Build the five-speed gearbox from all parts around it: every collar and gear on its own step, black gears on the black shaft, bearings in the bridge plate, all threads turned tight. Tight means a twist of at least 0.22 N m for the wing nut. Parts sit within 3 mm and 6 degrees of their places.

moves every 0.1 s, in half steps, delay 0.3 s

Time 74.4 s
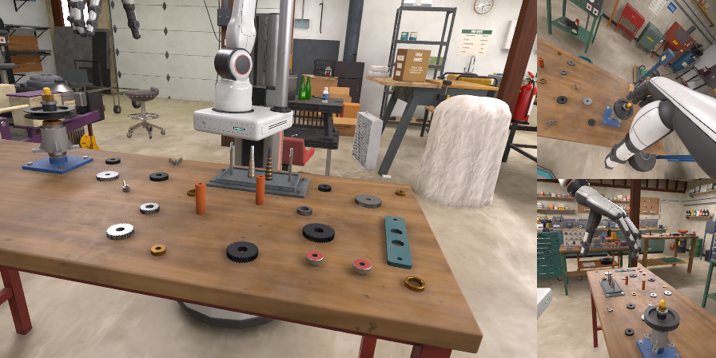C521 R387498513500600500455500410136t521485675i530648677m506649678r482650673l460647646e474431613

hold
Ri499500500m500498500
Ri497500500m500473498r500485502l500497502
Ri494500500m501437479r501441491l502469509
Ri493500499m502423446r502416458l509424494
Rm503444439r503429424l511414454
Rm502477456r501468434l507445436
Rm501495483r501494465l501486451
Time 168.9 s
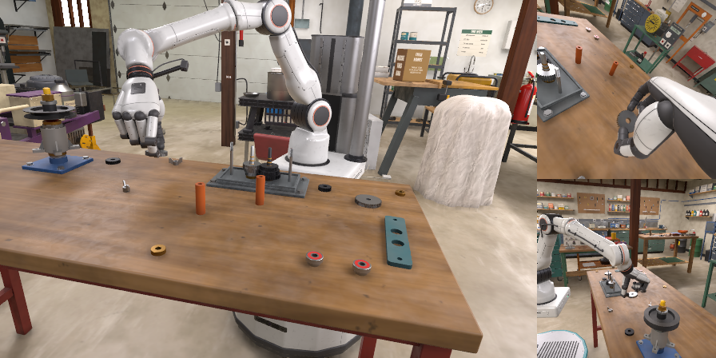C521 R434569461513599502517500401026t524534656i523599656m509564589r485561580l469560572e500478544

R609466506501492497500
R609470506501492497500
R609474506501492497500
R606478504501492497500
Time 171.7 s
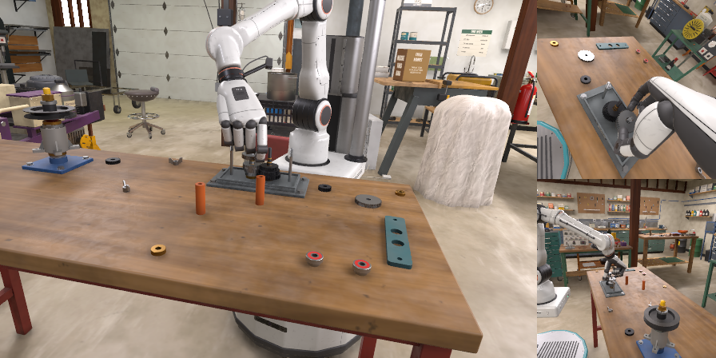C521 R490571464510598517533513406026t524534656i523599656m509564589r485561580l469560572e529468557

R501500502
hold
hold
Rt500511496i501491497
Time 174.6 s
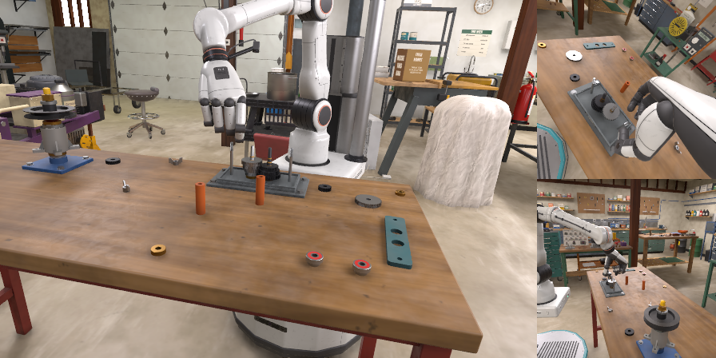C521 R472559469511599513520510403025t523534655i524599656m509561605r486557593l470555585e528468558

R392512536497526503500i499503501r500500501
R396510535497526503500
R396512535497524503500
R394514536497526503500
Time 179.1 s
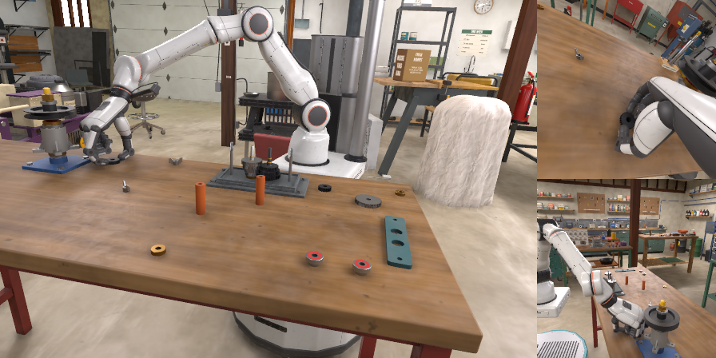C521 R386588490512599493447500415017t524539654i525593656m509562604r486557592l470556583e484486551

Rr500501496
Ri502487495m500500496r500501496l500501497
Rt501513495m500500496r500501496l500501497
R503496501500498500500
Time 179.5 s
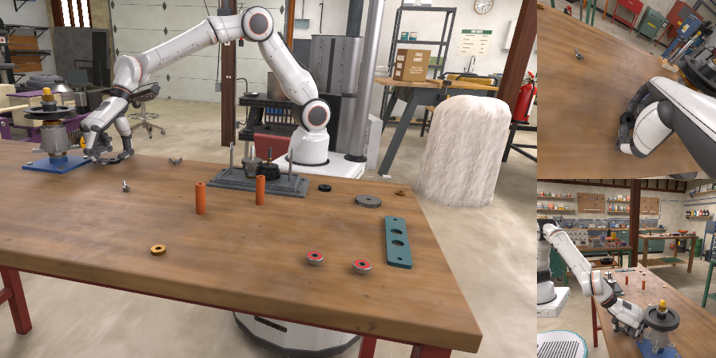C521 R386588490512599493447500415016t524540654i524592656m509562597r486557587l470556578e484486551

R503484501500494500500m500501496r500501497l500501497
R508468499500488500500
R533452492500484500500r499502498l500501498
R562446485500480500500m500502498r499502498l500501499
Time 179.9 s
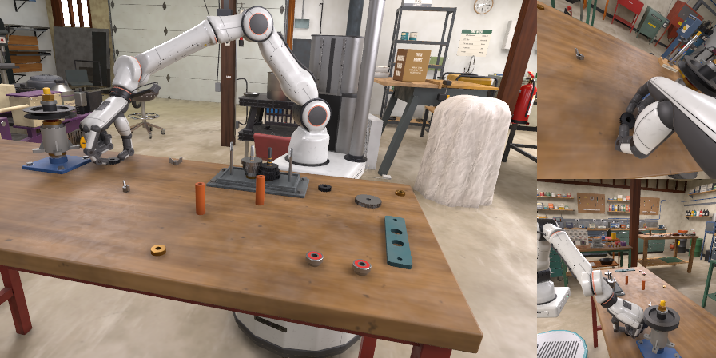C521 R386587490512599493449500414016t524540654i524592656m509562592r486558582l470558574e484486552

R586446479500478500500
R599454475499476498500
R605460473499476498500
R607464473499478498500
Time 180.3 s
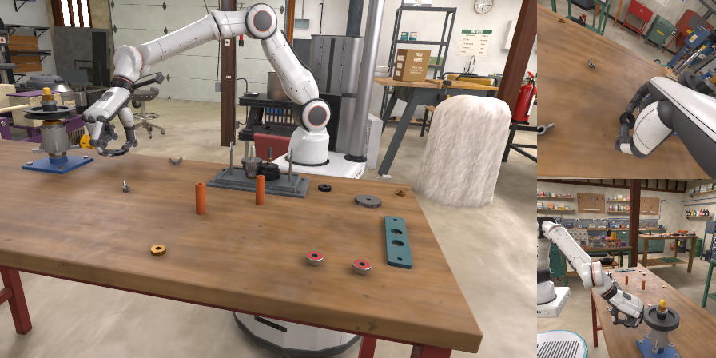C521 R395578488512599495460500408017t524540654i524592656m509564589r486560580l469559572e492481552

R609468472501478497500
R611472471501476497500
R611472471501476497500
R609472472499476496500
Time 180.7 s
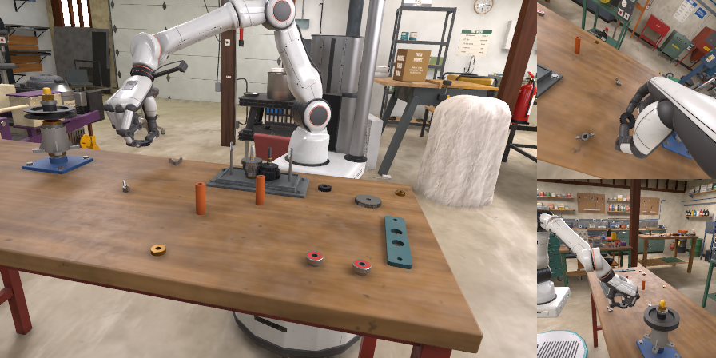C521 R417570482512599496476499403017t524540654i524592656m509564589r486560580l469559572e506474554

R611474471499476496500
R611476471501476496500
R611478471501476497500
R609478472499478498500
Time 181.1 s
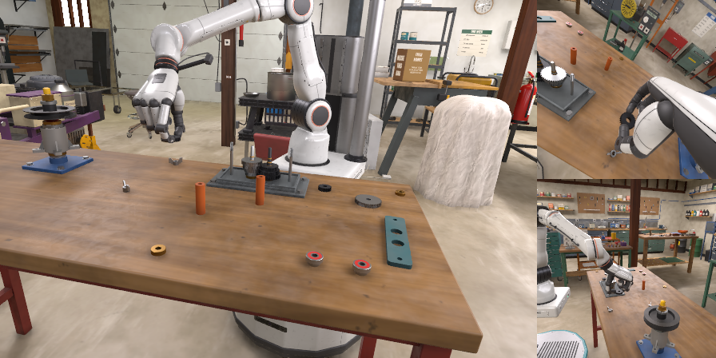C521 R440565476513599499493500400017t524540654i524592656m509564589r486560580l469559572e518470556

R611480471499478498500
R611482471499478496500
R609484472501476496500
R611486471501476496500
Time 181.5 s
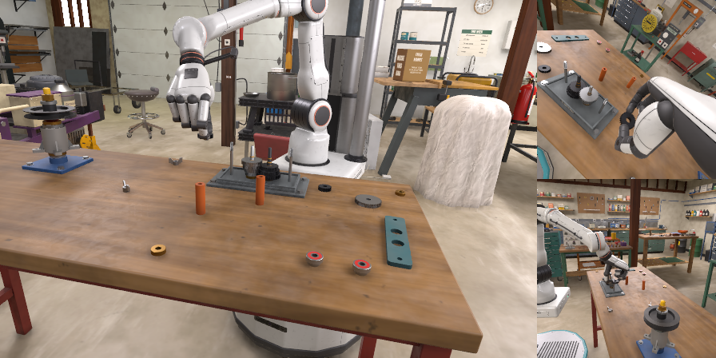C521 R467559469512599502512500401017t524540654i524592656m509564589r486560580l469559572e529468560

R609494472499478498500
R599504475499478498500
R572516482499480496500
R543522489499486496500
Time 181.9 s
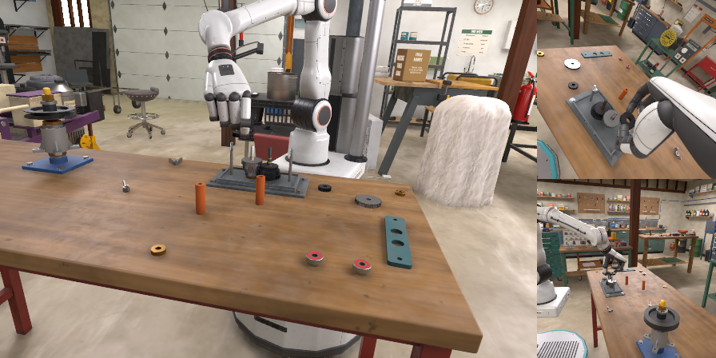C521 R487557464512599504527501404017t524540654i524592656m509564589r486560580l469559572e535467564

R518516496
hold
hold
hold
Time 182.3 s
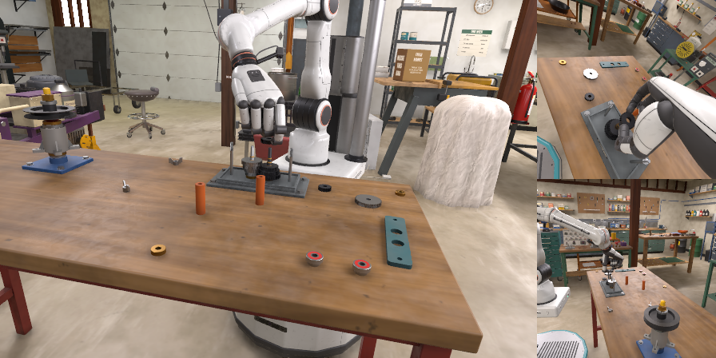C521 R501561461512599506539501408017t524540654i524592656m509564589r486560580l469559572e535467564

hold
hold
hold
R499500503500498500500
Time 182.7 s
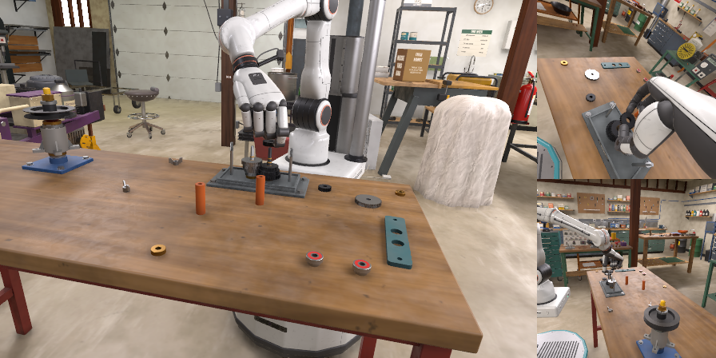C521 R501561461513599506539500408017t524540654i524592656m509564589r486560580l469559572e535467564

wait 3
R499502503
R499504503
R499510503
R501516502
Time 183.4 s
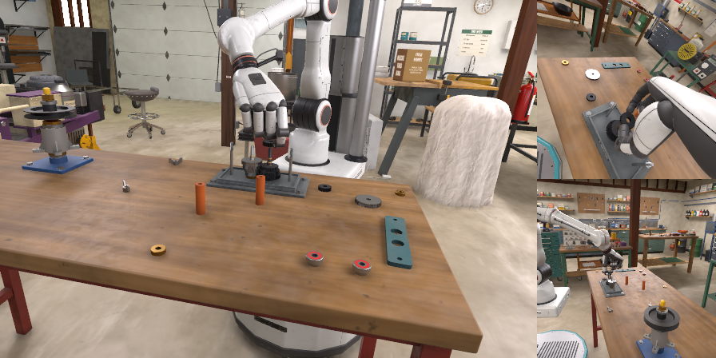C521 R501561461513599506540500408017t524540654i524592656m509564589r486560580l469559572e535467564

R501532502
R500544500
R500540500
R499532503
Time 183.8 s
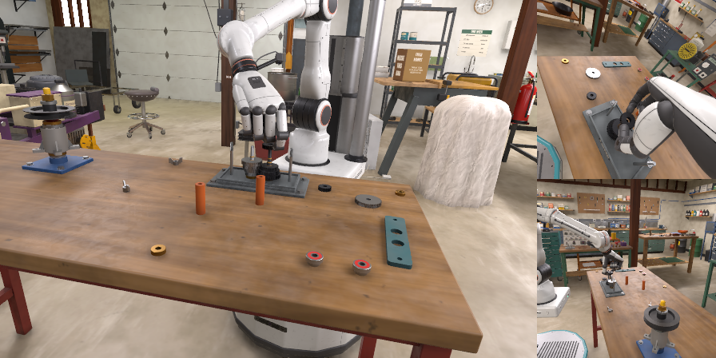C521 R501564461513599506540500408017t524540654i524592656m509564589r486560580l469559572e534468562

R499520503
R501516502
hold
hold
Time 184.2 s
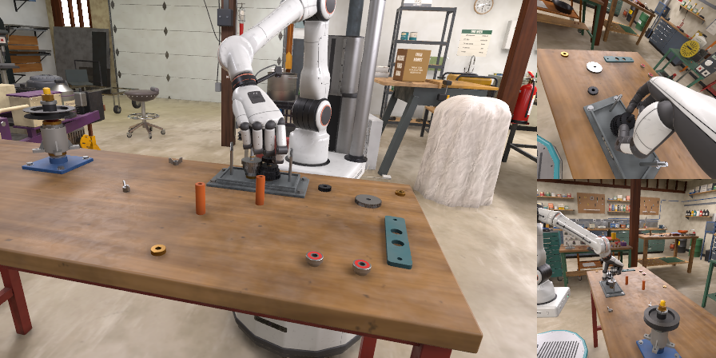C521 R501573461513599506540500408017t524540654i524592656m509564589r486560580l469559572e532468560

hold
Rt501510496i502490496r500501499
Rt500503499i500497499
Rt500499500i500501500r500499500
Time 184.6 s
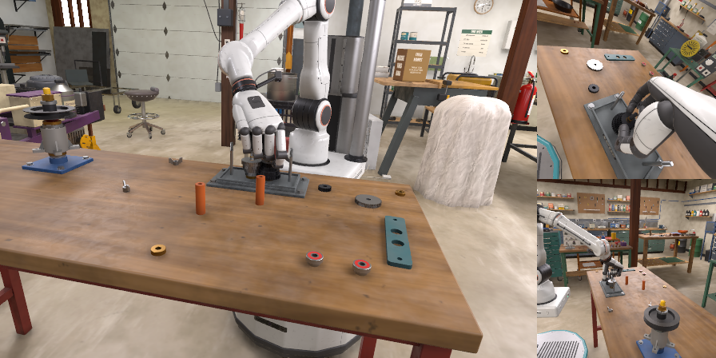C521 R501575461513599506540500408017t524540654i524592656m509564589r486560580l469559572e532468560

Rt500499500r500499500
Rt500498500i500502500
Rt500498500i500502500
Rt500497500i500502500
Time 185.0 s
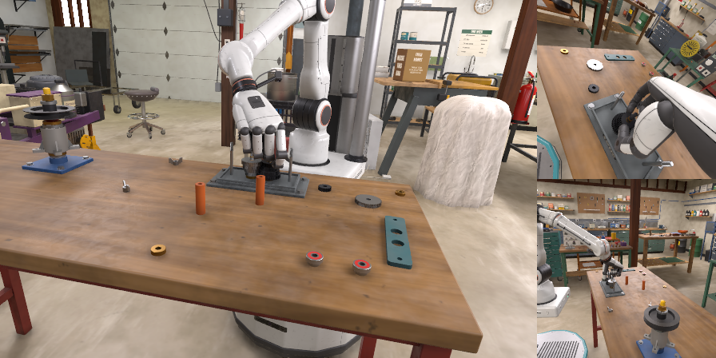C521 R501574461513599506540500408022t524537655i524595657m509564589r486560580l469559572e532468560

hold
Rt499500500i500502500m500498507r500499506l501498505
Rm500497510r500499505l500498504
Rm500498512r500498510l501497508
Rm500500509l500499505
Rr500499506l500500504
Rr500500503l501500502
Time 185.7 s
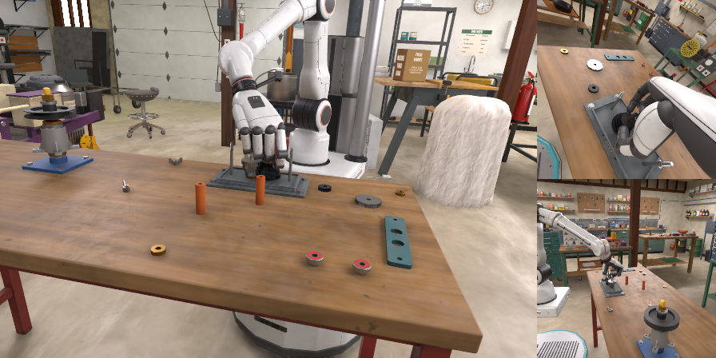C521 R501574461513599506540500408022t524536655i524597657m509562597r486559585l469557576e532468560

R498496501m500500501r500500502l501500502
R498486501m500500502r500500502l501500502
R501470502l500500502
R501448502l500499502
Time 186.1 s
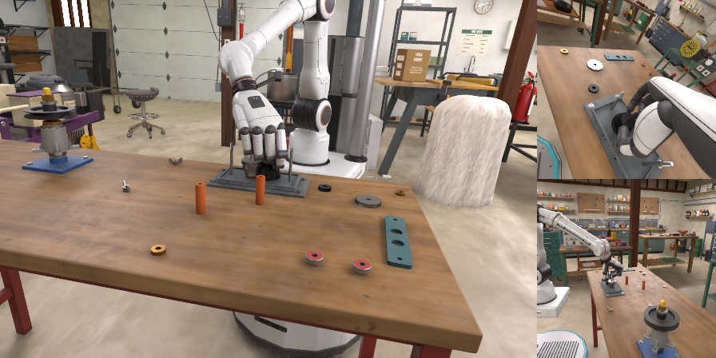C521 R501574461513599506540500408022t524536655i524597657m509562604r486557592l469556582e532468560

R504436501t500497500i499502500
R520446496t498492507i497508507
R543466489500498500500t496492509i497509510
R567486479500496500500
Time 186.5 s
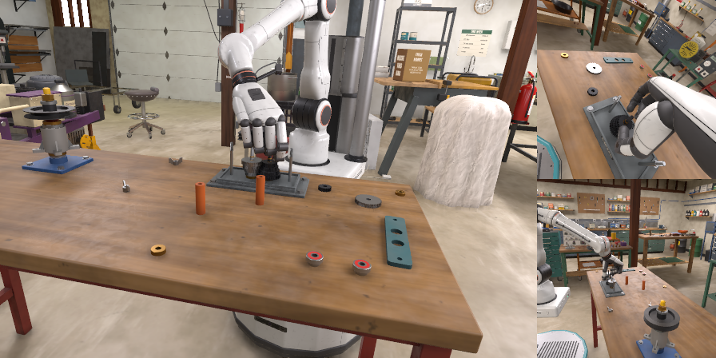C521 R501566461513599505540500408022t523536655i524597657m509562605r486557594l469556584e535467563

R586502473t499498504i500502503
R593512470498496501500t500499502
R595518470
R595522470497496499500t501499500
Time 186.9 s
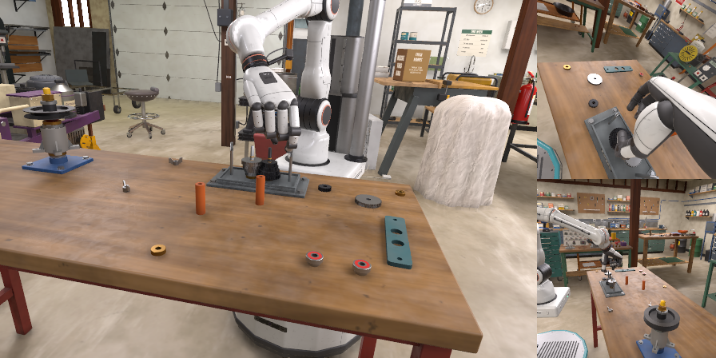C521 R512560458512599506541501409035t520528663i521607667m509562605r486557594l469555585e537467567

R596524472497496499500
R592526473
R592526473497498499500t501502495i501497495
R588530472497496499500t500503499i500497499
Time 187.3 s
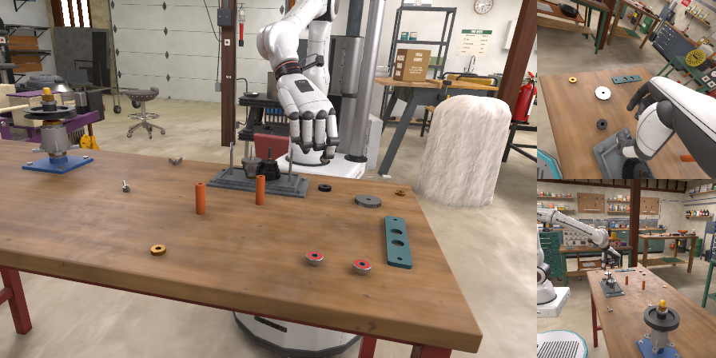C521 R532564451511599507544501410036t521527665i522607667m509562605r486557594l469555585e537467567

R578534475t501508498i501492498m500500497r500500497l501501497
R555534483496498499500t500502500i500499500m499500500r499500500l501500500
R531528492495498497500t501506498i501494497m500500497r500500498l501500498
R512516498497498497500t500510497i501491496m500500495r500500496l500500496
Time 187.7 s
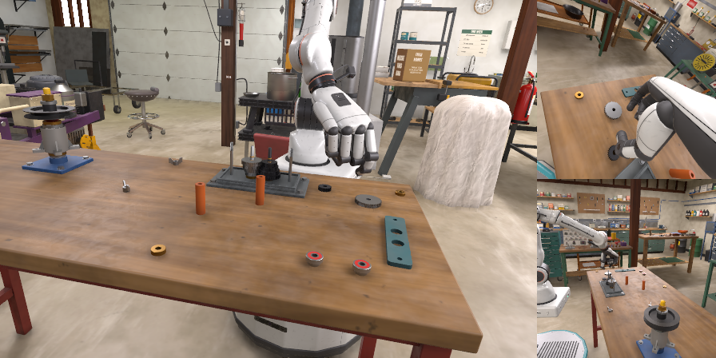C521 R552571445510599507546502411033t522529662i522604664m509562605r486557594l469555585e536468561

Rt500497498i500503498m500500501r500500501l500500501
Rt500498499i500502500m500500502r500500501l500500501
Rt500491500i499508500m500500505r500500503l500500503
Rm500500502r500500502l500500502
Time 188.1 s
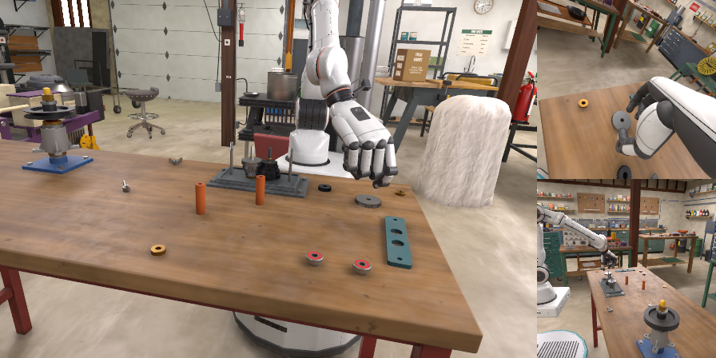C521 R558576443510599506548500412019t522538660i523595661m509562601r486557590l470556581e536468559

hold
Rl501500501
hold
hold
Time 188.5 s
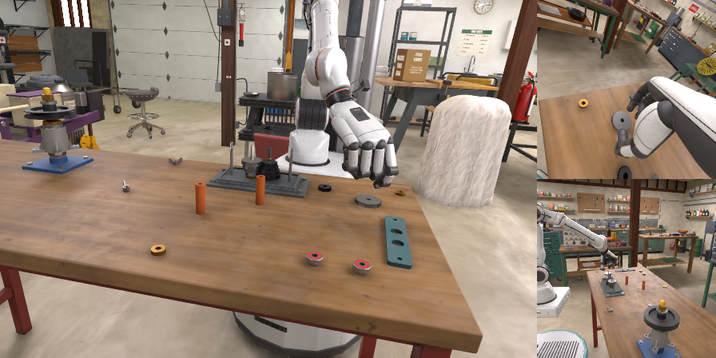C521 R558576443511599506548500412031t522530660i522603661m509562605r486557594l469555585e536468559

R503512491
R509528482
R511542482
R508546487
R504536492
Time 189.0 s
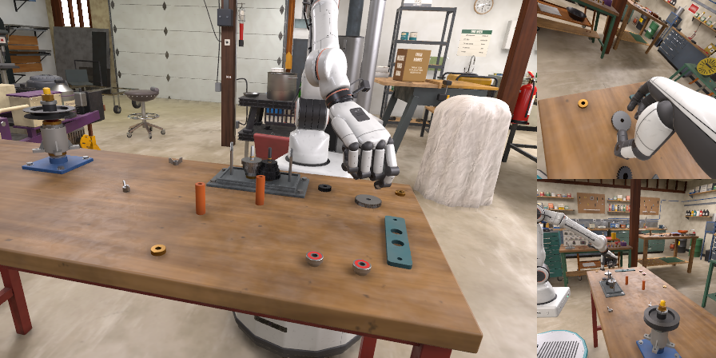C521 R559578441511599506548500412032t522529660i522603661m509562605r486557594l470556585e536468556

R499520498
R499508503
hold
Rt500501500
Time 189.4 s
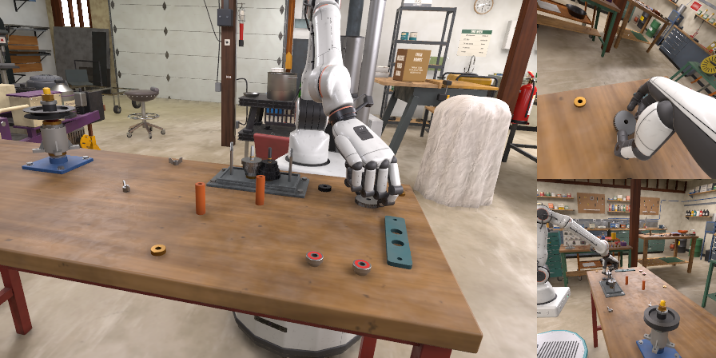C521 R560586439511599506548500412032t522529659i522603661m509562605r486557594l470556585e536469550

Rt500505498i500496499r500500499
Rt501513497i502488497m500500496r500501496l500500497
Rt502520494i503480494r500500496l501500496
Rt502522493i504478492m500500495r500500496
Ri503479493m500500495r500500496l501501496
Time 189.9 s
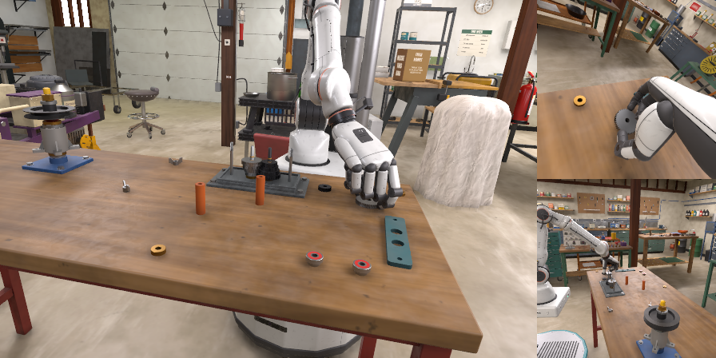C521 R560587439511599506548500412031t522530658i522604660m509562605r486557593l470556584e536469550

R499504503t502519495i503483495r500500496
R499504503m500500496r500501496l501501497
R499502503m500500496r500501496l500501497
hold
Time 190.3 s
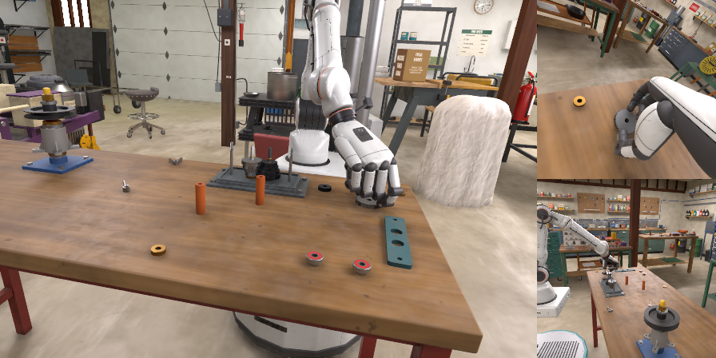C521 R560586439511599505548499412029t523531658i523601659m509562598r486557587l470556579e536469550

R501500502m500500496r499501496l500501497
hold
R499500503m500501497r499502498l500501498
hold
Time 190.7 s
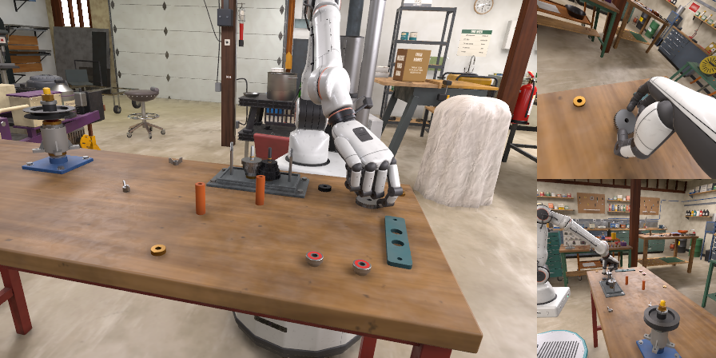C521 R560586439511599505548500412029t523531658i523601660m509562594r486558583l470558576e536469550

Rt501520494i502482494m500501498r500502498l500501499
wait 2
R499496503
R499490503
R499474503500502500500
R494454502t502520493i503480493m500501499r500501499l500500499
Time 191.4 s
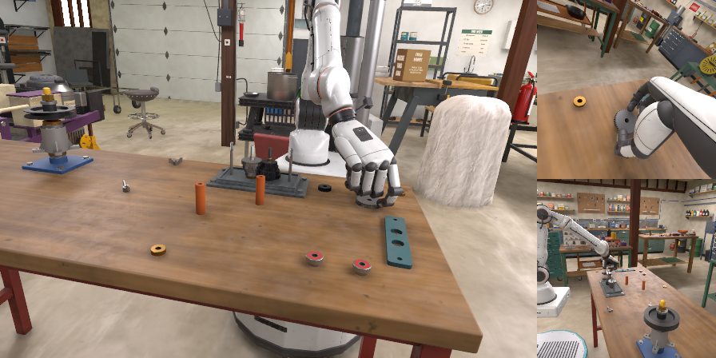C521 R560586439511599505548500412029t523532659i523601660m509563590r486560580l469559573e536469550

R480430509500504500500
R461416515501506502500
R440416521500506500500
R421428529500506500500
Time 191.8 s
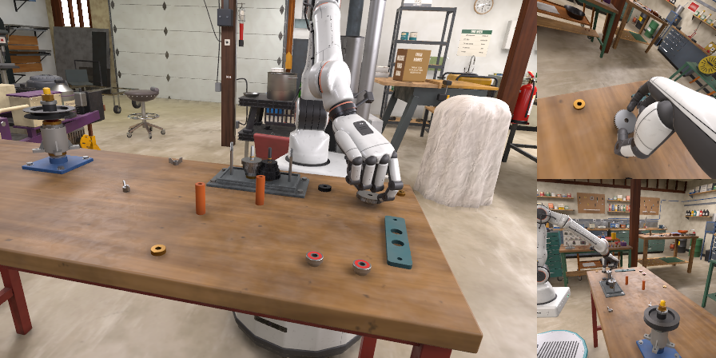C521 R560579439511599505547500412029t523532659i523601660m509564589r486561580l469559573e536468556

R410444533
R402454535503504501500
R396464537503506501500
R396470537503506501500
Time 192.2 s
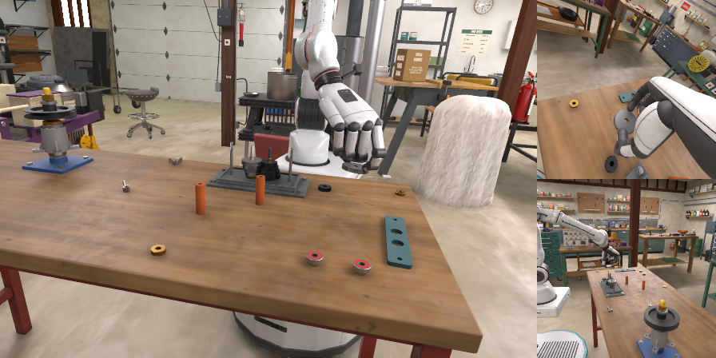C521 R546563444511599504542498409029t523532659i523601660m509564589r486561579l468559572e537467567

R396478537503506501500
R394482538503506501500
R392486538503504501500
R396490537503504501500
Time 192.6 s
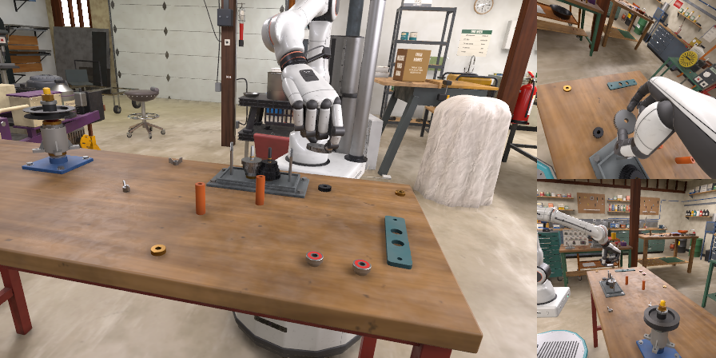C521 R524556451512599503538498408029t523532659i523601660m509564589r486561579l468559572e539468570

R398500536503506501500
R408510533
R432522524503504501500
R462530514
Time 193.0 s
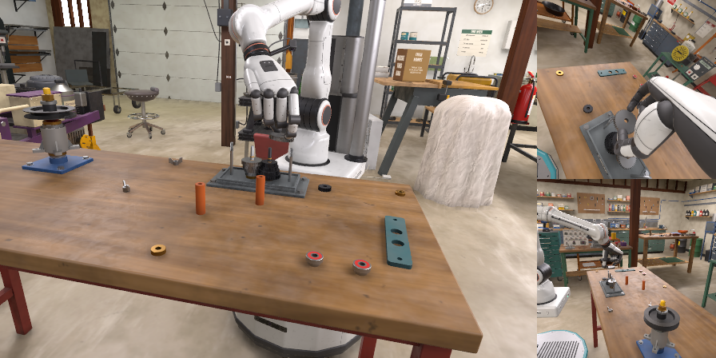C521 R499554460512599502534498406029t523532659i523601660m509564589r486561579l468559572e537467567

R485522507503502503500
hold
R500498500
hold
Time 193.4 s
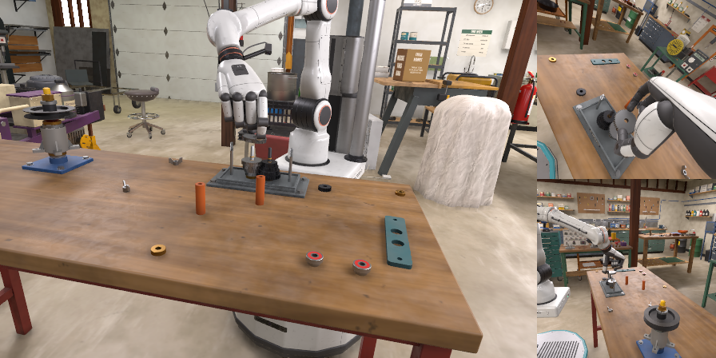C521 R489558463512599503532499405029t523532659i523601660m509564589r486561579l468559572e534467563

hold
hold
hold
R503498501
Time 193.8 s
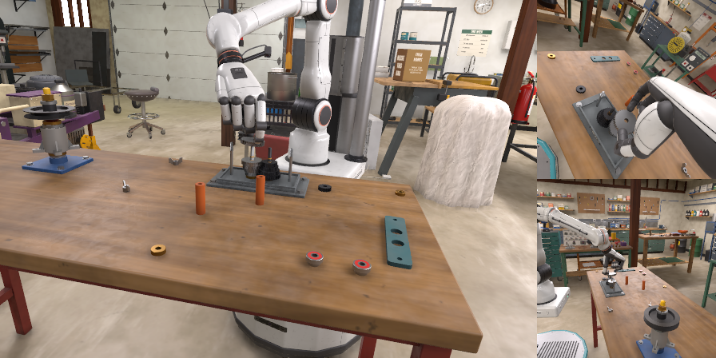C521 R489559463511599504532500405029t523532659i523601660m509564589r486561579l468559572e534467563

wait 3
R499500503
R499502503t500520494l501500500
R499506503
R500512500
R500526500
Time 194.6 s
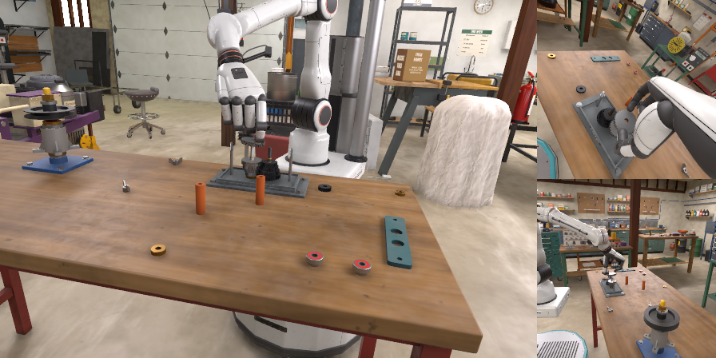C521 R489559463511599504532500405029t523532659i523601660m509564589r486561579l468559572e534467563

R501534502
R501530502
R501522502
R500516500
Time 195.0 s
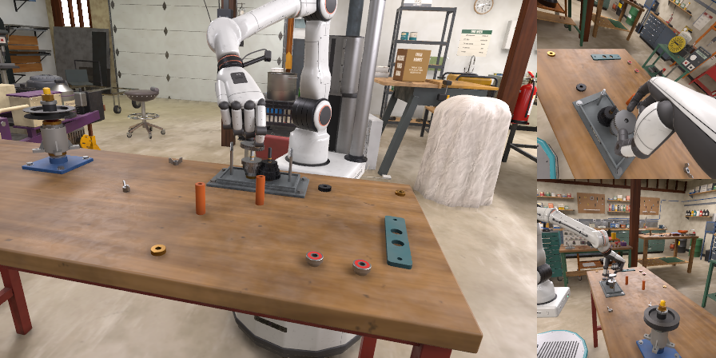C521 R489565463511599504532500405029t522532659i523601660m509564589r486561579l469559572e533468562

R498512501
R499506503
hold
R501500502
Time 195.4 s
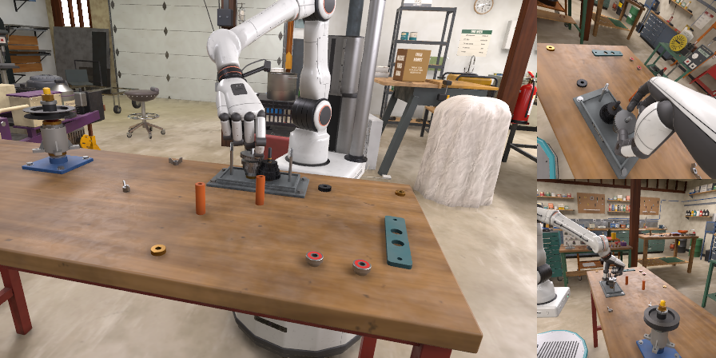C521 R489569463512599504532500405029t522532659i523601660m509564589r486561579l469559572e532468561

hold
Rt501516495i502485495
Rt501505499i501495499
Rt500499501i500500501
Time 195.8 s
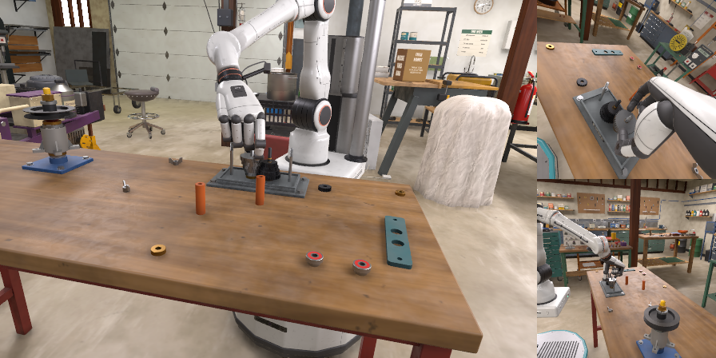C521 R489569463511599504532500405029t522532659i523601660m509564589r486561579l469559572e532468561

Rt499499502i500501503
Rt497498505i499502505
Rt499498505i499503506
Rt500497506i499503506
